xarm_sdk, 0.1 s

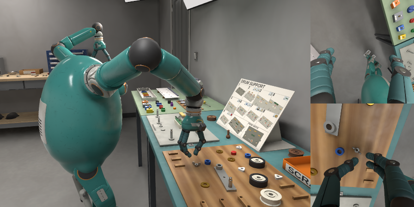R 258 -475 56, -8 -6 -100, -99 13 7, 17, tips 0 -18 146, 12 16 147, -12 17 146. L 249 542 348, 5 2 -100, 65 -76 2, 126, tips 0 75 145, 12 -74 147, -12 -74 147. Base. Camera -294 -1164 469, 48 84 -24, 86 -50 -2
right.set_servo_cartesian([258.1, -475.3, 56.4, 175.8, -3.8, -97.5])
right.set_gripper_position(114)
right.move_thumb(0.0, -17.6, 145.6)
right.move_index(11.5, 16.4, 146.7)
right.move_middle(-11.5, 16.5, 146.2)
left.set_servo_cartesian([249.5, 542.0, 347.5, 178.9, -2.9, 40.3])
left.set_gripper_position(850)
left.move_thumb(0.0, 75.1, 145.4)
left.move_index(11.5, -74.0, 146.6)
left.move_middle(-11.5, -74.0, 146.6)
base.move(0.0, 0.0, 0.0)

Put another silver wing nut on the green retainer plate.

right.set_servo_cartesian([258.9, -475.9, 48.4, 175.8, -3.8, -97.5])
right.set_gripper_position(113)
right.move_thumb(0.0, -17.7, 145.6)
right.move_index(11.5, 16.2, 146.2)
right.move_middle(-11.5, 16.9, 146.3)
